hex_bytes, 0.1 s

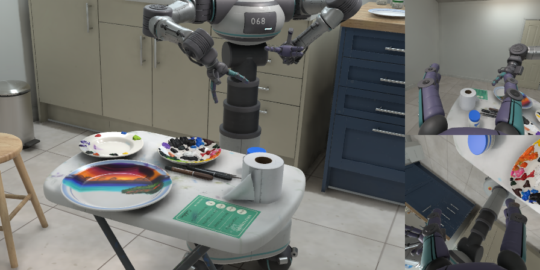R 89 438 1418, 53 79 30, -84 55 3, 83, tips 0 -50 96, 8 49 97, -8 49 97. L 244 346 1520, -25 -26 -93, -97 0 26, 83, tips 0 50 96, 8 -49 97, -8 -49 97. Camera 656, 1 38 93, 100 -3 0

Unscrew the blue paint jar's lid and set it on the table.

8727367A26B58868C30008008008008008008008008008008047FE8008017F77FA000800800800800800800800800800
